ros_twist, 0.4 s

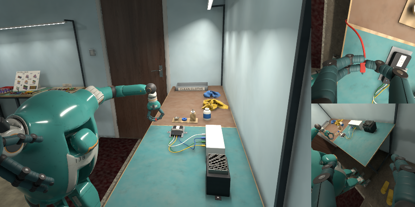R 331 -333 368, 29 73 -61, 73 -59 -35, 126, tips 0 -75 146, 12 74 147, -12 74 147. L 238 595 72, 5 9 -99, 92 37 8, 3, tips 0 12 129, 12 -5 129, -12 -12 130. Base. Camera 765 -618 631, -38 87 -31, 93 37 -7

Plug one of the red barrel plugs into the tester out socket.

right_twist: {linear: {x: 0.000, y: 0.000, z: 0.000}, angular: {x: 0.00, y: 0.00, z: 0.00}}
right_gripper: {position: 0.126}
right_thumb: {thumb_x: 0.000, thumb_y: 0.000, thumb_z: 0.000}
right_index: {index_x: 0.000, index_y: 0.000, index_z: 0.000}
right_middle: {middle_x: 0.000, middle_y: 0.000, middle_z: 0.000}
left_twist: {linear: {x: 0.085, y: -0.030, z: 0.136}, angular: {x: 0.20, y: -0.24, z: 0.02}}
left_gripper: {position: 0.000}
left_thumb: {thumb_x: 0.000, thumb_y: 0.000, thumb_z: 0.000}
left_index: {index_x: 0.000, index_y: 0.000, index_z: 0.000}
left_middle: {middle_x: 0.000, middle_y: 0.000, middle_z: 0.000}
cmd_vel: {linear: {x: 0.000, y: 0.000}, angular: {z: 0.000}}
